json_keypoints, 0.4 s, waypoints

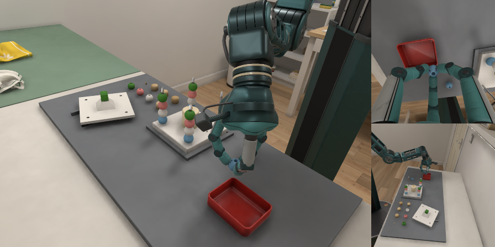R 319 468 102, 0 -1 -100, 5 -100 1, 18, tips 0 -18 151, 16 9 151, -14 8 151. Base. Camera 425 835 429, -1 -83 -56, -100 -2 5
{"arm": {"points": [318.7, 469.5, 222.2, 318.0, 487.1, 102.0, 319.8, 448.9, 102.4], "thumb": [0.0, -17.6, 151.5], "index": [15.9, 9.2, 151.4], "middle": [-14.1, 8.1, 151.1]}, "base": [0.0, 0.0, 0.000]}

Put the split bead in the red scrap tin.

{"arm": {"points": [317.6, 512.6, 196.6, 315.4, 523.7, 76.6, 319.7, 500.6, 76.6], "thumb": [0.0, -6.5, 146.2], "index": [0.9, -1.8, 142.4], "middle": [-0.7, 0.7, 143.7]}, "base": [0.1, 0.0, 0.000]}
